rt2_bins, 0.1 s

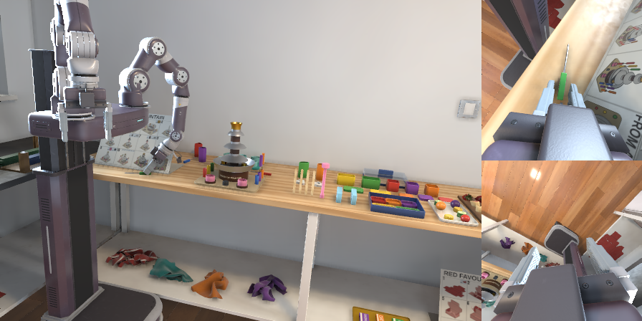R 276 -408 1136, 0 0 -100, -71 -70 0, 94. L 52 306 821, -56 -23 -79, -37 93 -1, 30. Base. Camera 896 -1207 1337, -24 94 -25, 96 26 6

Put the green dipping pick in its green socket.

0 128 128 128 128 128 128 0 128 128 128 128 128 128 174 128 128 128
